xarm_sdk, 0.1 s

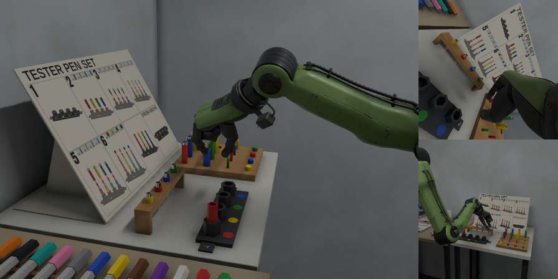R 499 -327 944, 9 -45 -89, 99 13 4, 15, tips 15 26 124, 15 68 125, 7 43 74, -10 40 66. Camera 269 366 1208, 31 -90 -31, -94 -34 3
arm.set_servo_cartesian([498.6, -326.6, 944.3, 177.3, 27.0, 96.0])
arm.set_gripper_position(130)
arm.move_thumb(14.9, 25.7, 124.4)
arm.move_index(15.2, 67.9, 125.2)
arm.move_middle(6.6, 42.9, 73.8)
arm.move_ring(-10.0, 39.9, 65.9)

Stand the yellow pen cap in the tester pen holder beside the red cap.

arm.set_servo_cartesian([514.2, -375.5, 945.1, 177.3, 25.8, 86.5])
arm.set_gripper_position(132)
arm.move_thumb(15.0, 25.8, 124.4)
arm.move_index(15.0, 68.3, 125.1)
arm.move_middle(6.5, 43.1, 74.1)
arm.move_ring(-9.9, 39.9, 66.0)
